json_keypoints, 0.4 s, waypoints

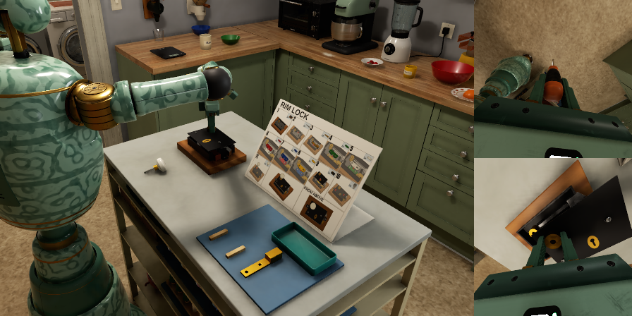R 518 -313 118, 1 1 -100, -82 -58 -1, 29. L 403 515 274, 0 -1 -100, 100 8 0, 28. Base. Camera -669 -955 797, 78 35 -52, 41 -91 0
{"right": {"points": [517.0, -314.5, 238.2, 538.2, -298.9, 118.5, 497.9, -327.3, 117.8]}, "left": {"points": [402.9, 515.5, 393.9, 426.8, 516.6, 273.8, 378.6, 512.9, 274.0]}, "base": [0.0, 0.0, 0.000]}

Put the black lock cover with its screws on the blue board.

{"right": {"points": [393.1, -400.5, 238.4, 402.3, -394.6, 118.5, 384.8, -404.2, 118.4]}, "left": {"points": [402.3, 515.2, 394.4, 412.1, 515.4, 274.4, 392.2, 513.8, 274.4]}}
